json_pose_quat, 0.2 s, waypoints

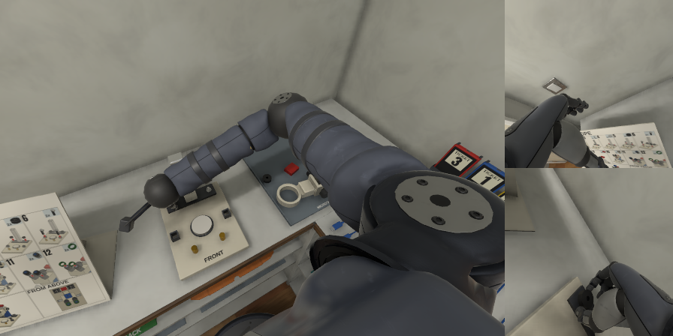R 545 -93 47, 2 -21 -98, 99 12 0, 18, tips 18 24 124, 15 71 126, 7 45 70, -10 41 63, -22 40 56. L 550 200 443, 0 0 -100, -100 0 0, 96, tips 15 12 123, 21 -106 124, 4 -106 125, -13 -107 122, -28 -104 102. Base. Head -40 50. Camera 109 -49 644, 49 -41 -77, -64 -76 0
{"right": {"position": [0.545, -0.093, 0.047], "rotation": [0.078, 0.661, 0.743, -0.072], "gripper": 0.018, "thumb": [0.018, 0.024, 0.124], "index": [0.015, 0.071, 0.126], "middle": [0.007, 0.045, 0.070], "ring": [-0.010, 0.041, 0.063], "little": [-0.022, 0.040, 0.056]}, "left": {"position": [0.550, 0.200, 0.443], "rotation": [0.000, 0.707, -0.707, 0.000], "gripper": 0.096, "thumb": [0.015, 0.012, 0.123], "index": [0.021, -0.106, 0.124], "middle": [0.004, -0.106, 0.125], "ring": [-0.013, -0.107, 0.122], "little": [-0.028, -0.104, 0.102]}, "base": [0.000, 0.000, 0.000], "head": [-0.701, 0.880]}

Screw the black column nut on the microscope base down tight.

{"right": {"rotation": [0.079, 0.661, 0.743, -0.072], "thumb": [0.004, 0.025, 0.124], "index": [0.027, 0.070, 0.126]}, "head": [-0.700, 0.877]}
